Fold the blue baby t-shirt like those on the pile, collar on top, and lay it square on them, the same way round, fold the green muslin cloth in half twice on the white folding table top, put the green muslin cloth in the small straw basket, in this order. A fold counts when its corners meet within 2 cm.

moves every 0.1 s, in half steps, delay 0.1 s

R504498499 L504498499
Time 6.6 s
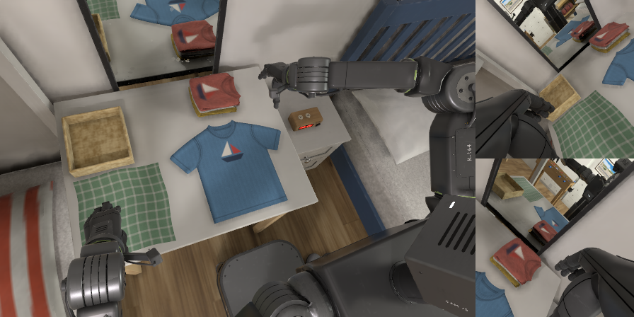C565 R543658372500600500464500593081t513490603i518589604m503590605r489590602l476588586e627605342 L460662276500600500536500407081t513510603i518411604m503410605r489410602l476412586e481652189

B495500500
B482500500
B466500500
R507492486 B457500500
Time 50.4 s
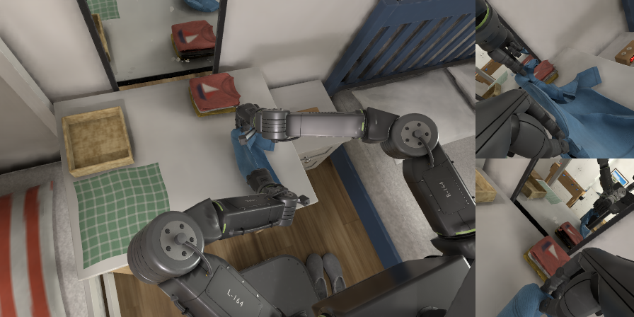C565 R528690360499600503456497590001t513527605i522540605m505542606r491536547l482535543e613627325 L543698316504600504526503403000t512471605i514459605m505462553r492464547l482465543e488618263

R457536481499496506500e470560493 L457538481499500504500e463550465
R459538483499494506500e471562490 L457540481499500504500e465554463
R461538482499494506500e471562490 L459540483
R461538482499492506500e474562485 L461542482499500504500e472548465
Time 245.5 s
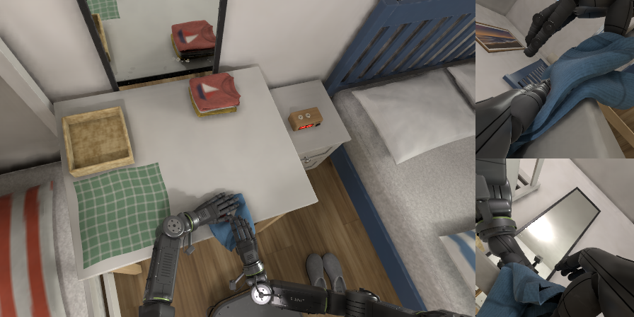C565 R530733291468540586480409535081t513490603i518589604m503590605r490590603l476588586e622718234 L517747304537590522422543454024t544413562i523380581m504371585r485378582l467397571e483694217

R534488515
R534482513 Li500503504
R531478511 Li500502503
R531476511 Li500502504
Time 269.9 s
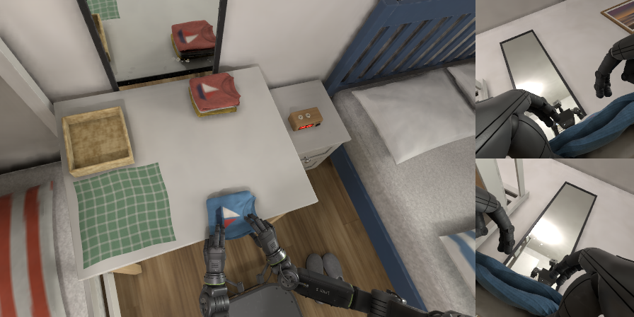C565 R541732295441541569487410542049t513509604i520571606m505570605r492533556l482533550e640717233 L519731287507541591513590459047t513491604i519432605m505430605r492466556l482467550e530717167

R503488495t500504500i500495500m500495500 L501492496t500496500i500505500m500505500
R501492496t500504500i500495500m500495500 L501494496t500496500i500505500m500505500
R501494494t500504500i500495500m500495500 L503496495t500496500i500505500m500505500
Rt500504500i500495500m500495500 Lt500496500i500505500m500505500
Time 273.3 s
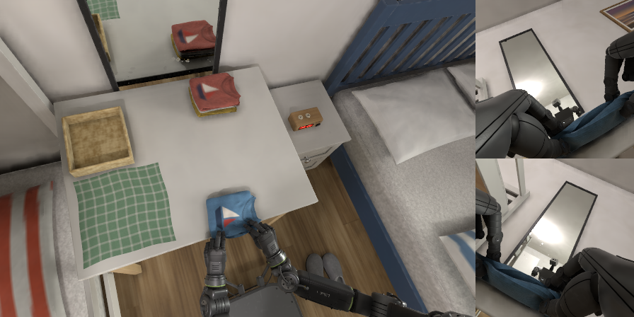C565 R541732293441543569486411543004t513526606i522542606m505544606r492534548l482534543e640718231 L519732286507543590514589457003t513473606i519457606m506456606r492466548l482466543e530717166

R498444517480502492500r499501499e486504466 L496442517482500494500
R495436522478500493500e486502485 L495436524478500493500r499499499
R494434526478498493500e488502511 L494434526475498491500
R493434530476498493500t502522493r500501500 L493436530475498491500
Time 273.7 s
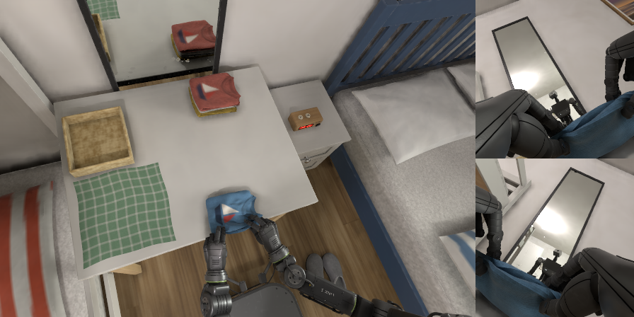C565 R541724296444552564483417553004t513526606i522542606m505544606r491535547l482535543e638718226 L519723288508552585517584448003t512473606i519458606m506457606r492465547l482465543e522716165

R494438536476498493500 L493438532475498491500r500499500e406490548
R492440537476498493500m499489495e486494565 L494440536476498493500e409486560
R492442537478496493500e486488573 L494442536476498493500e419484568
R492444539480496492500 L494444538480498494500
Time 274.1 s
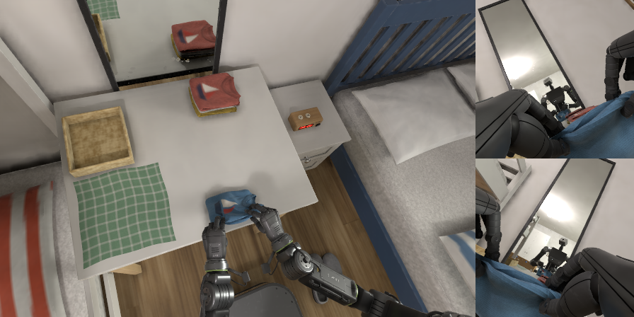C565 R539714302446563556480426564004t512526606i522542606m504544606r491536547l482535543e636718234 L517714294510563577522574437003t512473606i519458606m506457606r491464547l482465543e508715172

R497444540482496494500 L496444538482500494500
R501446541485498495500 L501444539485500495500
R505444540487498495500 L505444540487498497500
R509446541489496496500 L511446541489498496500
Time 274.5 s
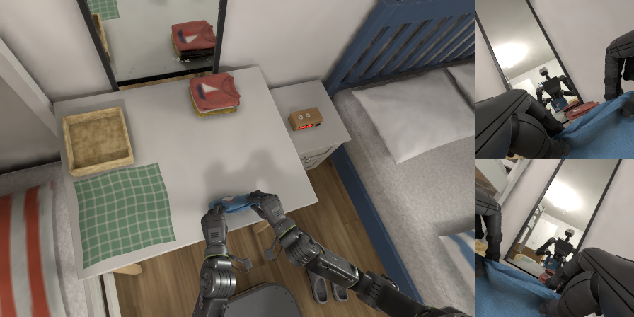C565 R538705309448570548476434571004t512526606i522542606m502543606r491536547l482535543e634715246 L516705300512571570525566429003t512473606i519458605m506457606r492464547l482465543e498713184

R512446544491496496500 L514448542491496498500
R517450547491496498500 L518450543493498497500
R519454549493496497500 L520454545493496497500
R526458550 L525458546
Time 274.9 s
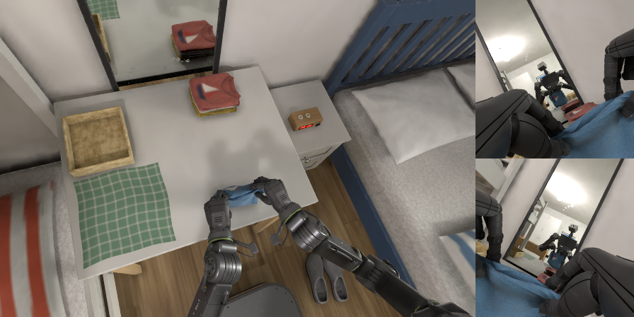C565 R540696316448575542473439574004t512526606i522542606m502543606r491536547l482535543e633711257 L518696308512574566527561426003t512474606i519458605m506457606r492464547l482465543e497711197

R528464551496496499500 L527464547496496499500
R532468550e529466547 L533468548
R536474551498496498500 L538474549498496498500
R540476550 L542478548e525482564
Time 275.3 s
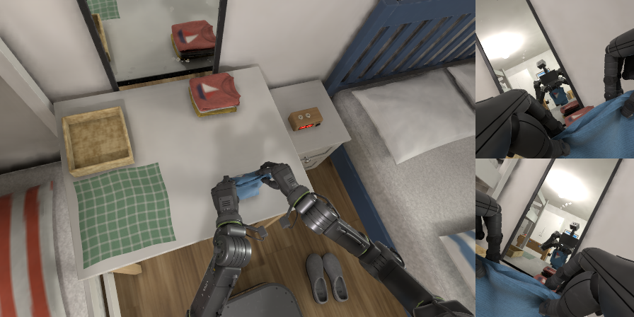C565 R544690325448576539470441575004t512526606i522542606m502543606r491536547l482535543e636706266 L522690316512576564530559425003t512474606i519458605m506457606r492464547l482465543e501710209

R542480550498498500500 L543480546498496498500e512476563
R541484544498498500500 L542484542e501470557
R537488539 L537488535e495470548
R531492530500498500500 L531492528500498500500e492472539
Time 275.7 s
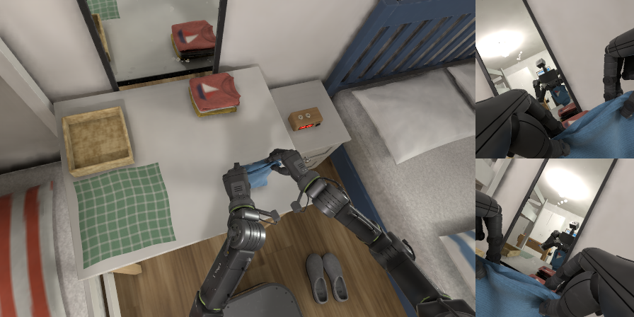C565 R549687332448577538469442576004t512526606i522542606m502543606r491536547l482535543e642700271 L528687323511577563531558424003t512474606i519458605m506457606r492464547l482465543e504706220

R525494521 L523494519e493478530
R515496513500498500500 L515496511e494484520
L507498505
hold
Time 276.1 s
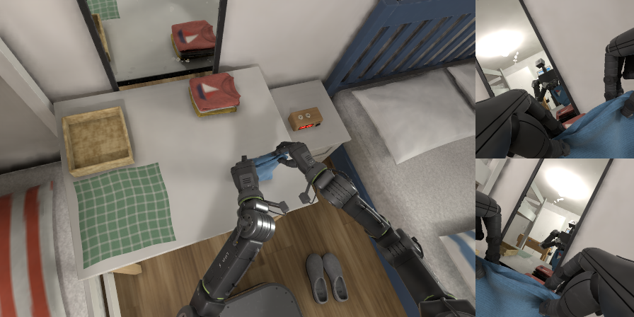C565 R555686338447577537469443576004t512526606i522542606m502543606r491536547l482535543e646698273 L534686329510577563532557425003t512474606i519458605m506457606r492464547l482465543e503702225

hold
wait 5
R503494495500500498500 L503494495e495494505
R509490494498500498500 L509488494498500498500e489488513
R519482492495500497500 L516480490493500497500e486478522
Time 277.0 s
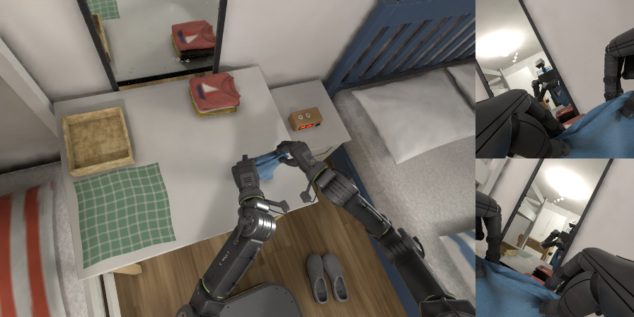C565 R555686338448577536468443576004t512526606i522542606m502543606r491536547l482535543e647697273 L534686329510577563532557425003t512474606i519458605m506457606r492464547l482465543e503702226

R526476490491500496500 L524476488491500496500e494478526
R536470486488500494500 L536470486489500496500
R542468484487498495500i495491496 L544468484487500495500
R549470483487500495500 L551468482487500495500
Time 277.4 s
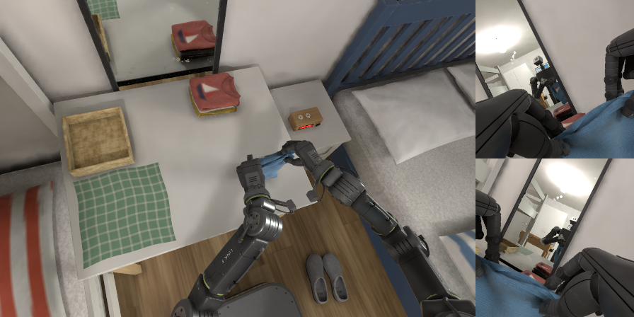C565 R559683337449580533467447578004t512525606i522542606m502543606r491536547l482535543e650694275 L538683327512579560533553422003t512474606i519458605m506457606r492464547l482465543e502699229

R552472484487500495500 L553472482487500495500
R550478485488500494500t503523492i498490496 L552476484489502496500e555498525
R542482486491500496500 L544480486491502496500e600524508
R532488489493498495500 L535486490493500495500e627536492
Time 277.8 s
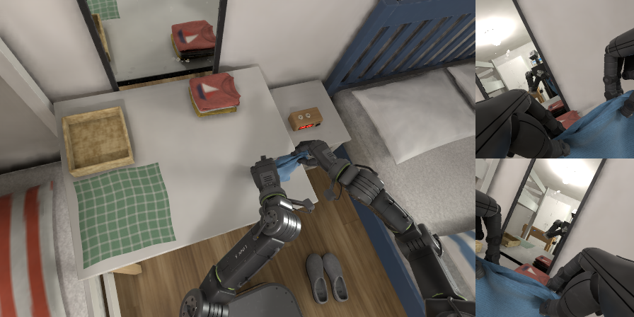C565 R568678335452583527466454582004t511526606i519543606m502542606r491536547l482535543e657690276 L546678325514583554535547419003t512474606i519458605m506457606r492464547l482465543e508697235

R524492490493500497500 L524494490493500497500e626534484
R515494495 Le585518487
hold
R499498496
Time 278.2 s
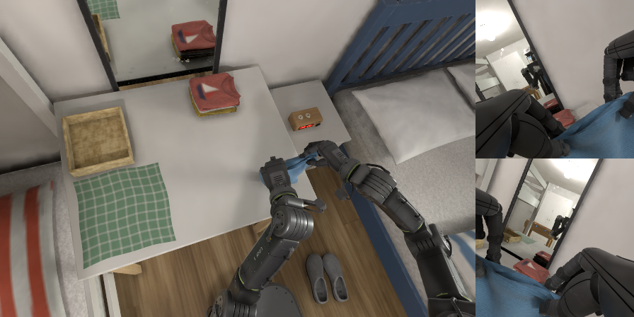C565 R572677333453585524465457583004t512525606i521542606m502542606r491536547l482535543e661687275 L552677324516585550535543417003t512474606i519458605m506457606r492464547l482465543e527702233

hold
hold
hold
hold
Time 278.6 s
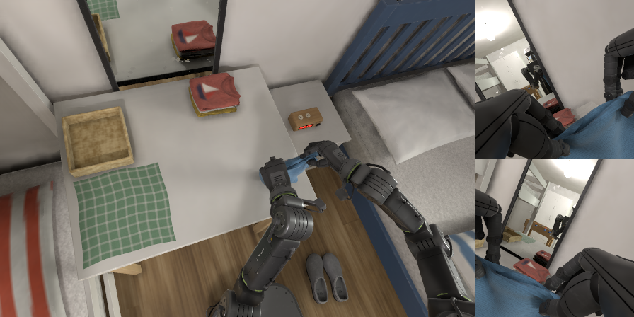C565 R573677333453585523465458583004t512525606i521542606m502542606r491536547l482535543e661687275 L551677324516585550535542416003t512474606i519458605m506457606r492464547l482465543e529702233

hold
B502500500
B508502500
B517505500
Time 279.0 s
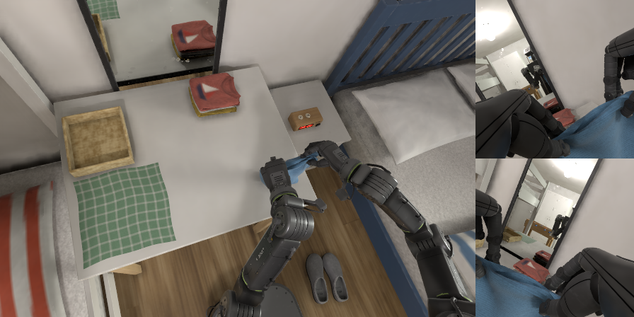C565 R573677333453585523465457583004t512525606i521542606m502542606r491536547l482535543e661687276 L552677324516585550535543417003t512474606i519458605m506457606r492464547l482465543e529702233

B528508500
B537511500
B545513500
B550514500
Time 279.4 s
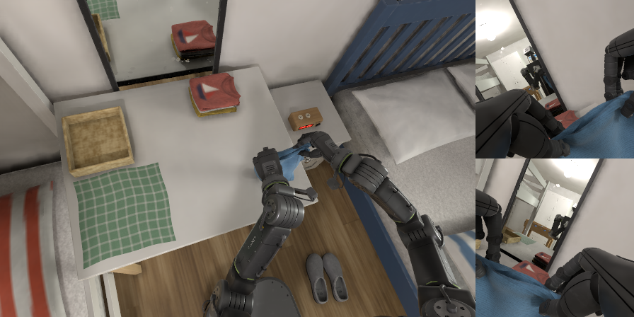C565 R567677342453585524465457583004t512525606i521542606m502542606r491536547l482535543e654687284 L545677332515585550535543417003t512474606i519458605m506457606r492464547l482465543e522702242

B555515501
B557516501
B558517500
B557516500
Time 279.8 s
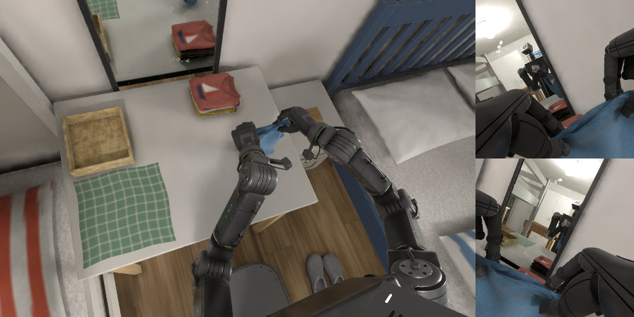C565 R552677360453585523465457583004t512525606i521542606m502542606r491536547l482535543e641687303 L531677351515585550535543417003t512474606i519458605m506457606r492464547l482465543e509702260

B554515500
B549514501
B543512500
B535510500
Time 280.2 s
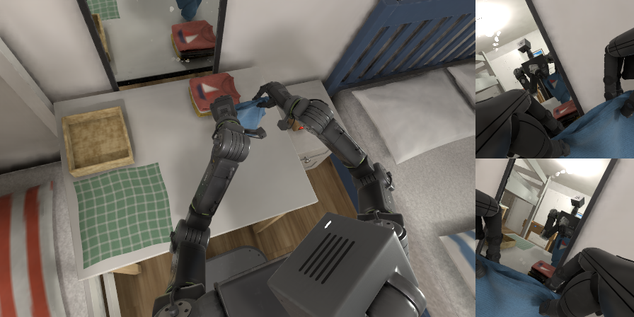C565 R538677379453585523465458583004t512525606i521542606m502542606r491536547l482535543e627687321 L517677370516585550535542417003t512474606i519458605m506457606r492464547l482465543e495702279

B525507500
B515504500
hold
hold
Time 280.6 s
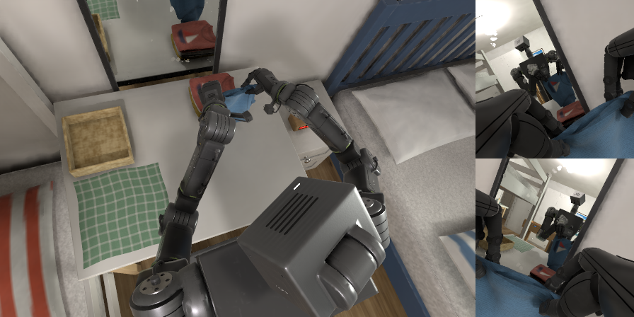C565 R531677389453585523464458583004t512525606i521542606m502542606r491536547l482535543e620687331 L509677379516585550535542417003t512474606i519458605m506457606r492464547l482465543e488703288

hold
hold
hold
hold
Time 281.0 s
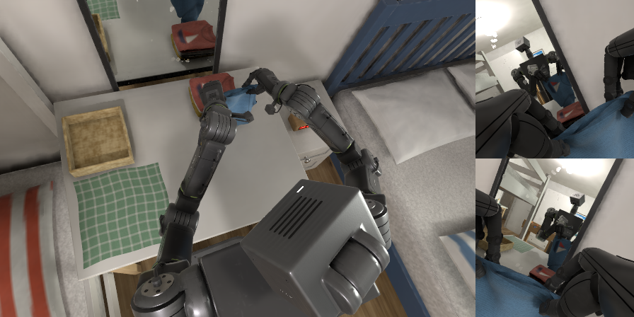C565 R531677388453585523465457583004t512525606i521542606m502542606r491536547l482535543e620687331 L510677379515585550535543417003t512474606i519458605m506457606r492464547l482465543e487702288

hold
hold
hold
hold
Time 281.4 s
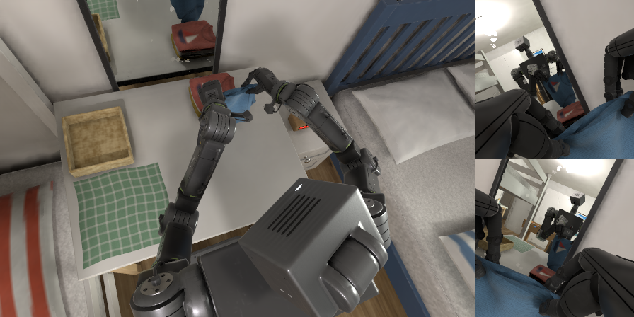C565 R531677389453585523465458583004t512525606i521542606m502542606r491536547l482535543e620687331 L510677379515585550535543417003t512474606i519458605m506457606r492464547l482465543e487702288

hold
hold
hold
hold
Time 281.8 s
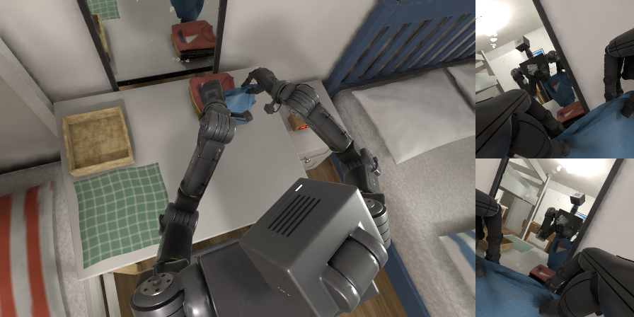C565 R531677389453585523465458583004t512525606i521542606m502542606r491536547l482535543e620687331 L510677379516585550535542417003t512474606i519458605m506457606r492464547l482465543e487702288

hold
hold
hold
hold
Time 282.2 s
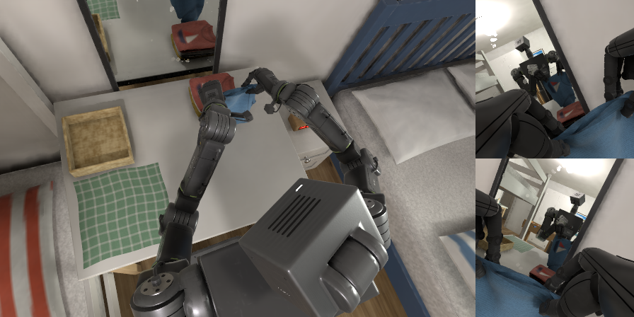C565 R531677389453585523465458583004t512525606i521542606m502542606r491536547l482535543e620687331 L510677379516585550535542417003t512474606i519458605m506457606r492464547l482465543e487702288

hold
hold
hold
hold
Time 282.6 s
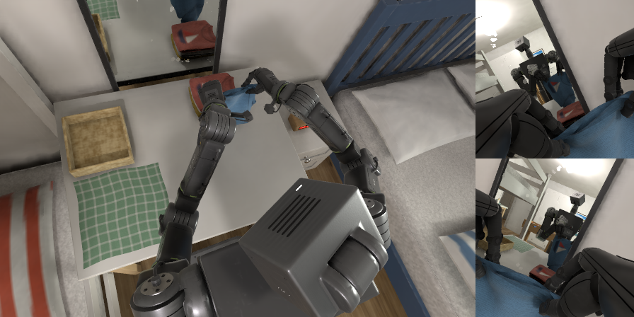C565 R531677389453585523465458583004t512525606i521542606m502542606r491536547l482535543e620687331 L510677379516585550535542417003t512474606i519458605m506457606r492464547l482465543e487702288

hold
hold
R498496500 L498496500e491496506
R495494505 L495494505e482492510
R491490512502500500500 L491490512502500500500e475486516
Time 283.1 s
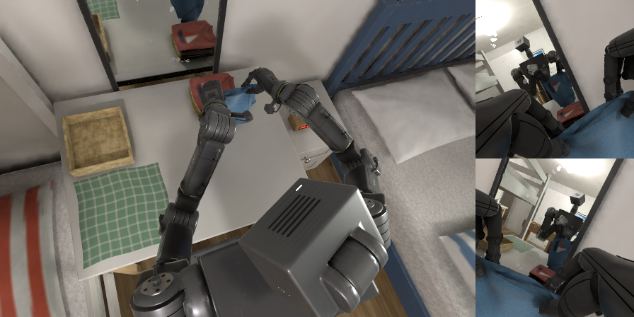C565 R531677389453585523465458583004t512525606i521542606m502542606r491536547l482535543e620687331 L510677379516585550535543417003t512474606i519458605m506457606r492464547l482465543e487702288

R488488519502500502500 L488488519e471482519
R485486526 L485486526504500501500e464476522
R483484533502500502500 L482486531e457472526
R482484537504500501500 L481486535504500501500e451466528
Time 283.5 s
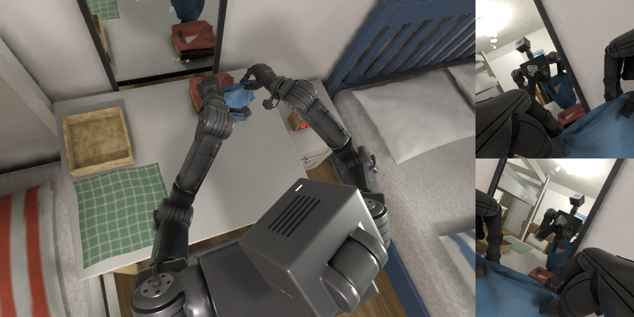C565 R529676392452585524465457583004t512525606i521542606m502542606r491536547l482535543e617687333 L508675382515585551535543417003t512474606i519458605m506457606r492464547l482465543e483700291

R480486537 L478488538e449464528
R480490539 L478490538e450462526
R478494538 L478494538e454460525
R478498540 L478496540e458460522
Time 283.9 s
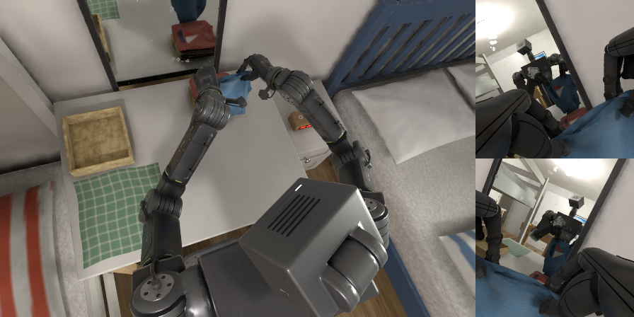C565 R526674399452584525465455582004t512525606i521542606m502542606r491536547l482535543e612685336 L505674389515584552535545418003t512474606i519458605m506457606r492464547l482465543e474694296

R480500539 L478500540e460460521
R480504539 L478504540e461460519
R480506537500500500500 L478506538500500498500e465460518
R480508537 L480508537e469458517
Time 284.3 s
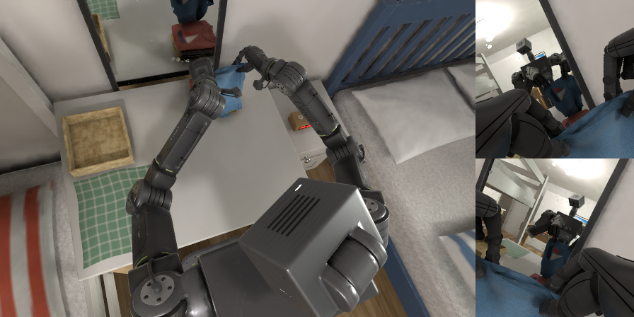C565 R523674406452584525465455582004t512525606i521542606m502542606r491536547l482535543e607684339 L502674396515584552535545418003t512474606i519458605m506457606r492464547l482465543e468687299

R480510537 L480510537e473460516
R482512539500500498500 L482512537498500498500e485466516
R482514537 L482514537
R484516537498500498500 L482516537
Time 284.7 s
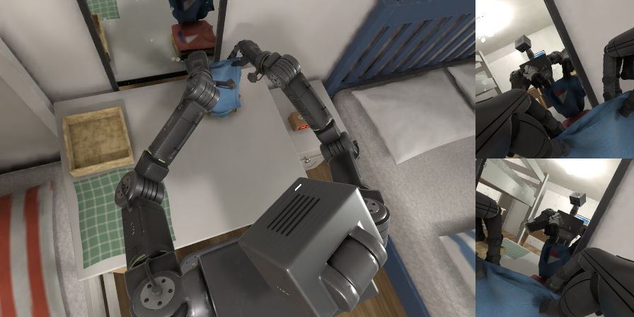C565 R519676413452584524464456582004t512525606i521542606m502543606r491536547l482535543e602683342 L499676403515584552535544418003t512474606i519458605m506457606r492464547l482465543e463681302

R485520534 L484520537
R487524534 L485524532
R487526532 L486526530500500498500
R486528530500502500500 L488528529
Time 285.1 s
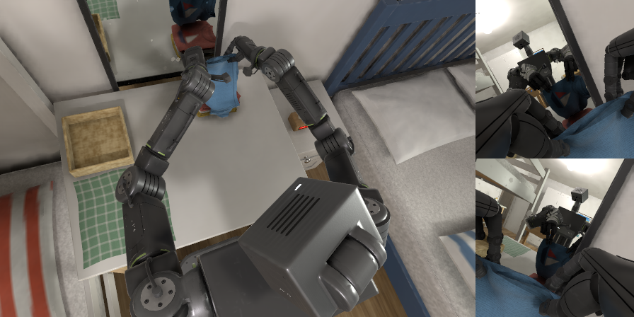C565 R517680419453585523464457583004t512525606i521542606m502542606r491536547l482535543e598682343 L496679410516585551535543417003t512474606i519458605m506457606r492464547l482465543e464678304

R488532527 L488530527498500500500
R487534525 L488532527
R489534525 L489534525500500500500
R491534525 L489536523
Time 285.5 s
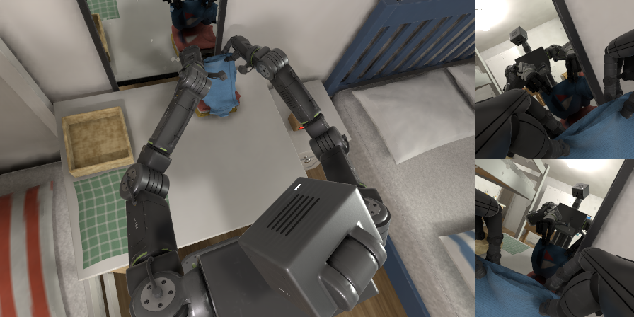C565 R515684424453585523464458583004t512525606i521542606m502542606r491536547l482535543e594681344 L494684414516585550535542417003t512474606i519458605m506457606r492464547l482465543e467677305

R491534523502500500500 L490536521502500500500
R492532518504500501500 L491534516504500501500
R492530512 L494530512505500503500
R495524507504500501500 L495524507e507496503
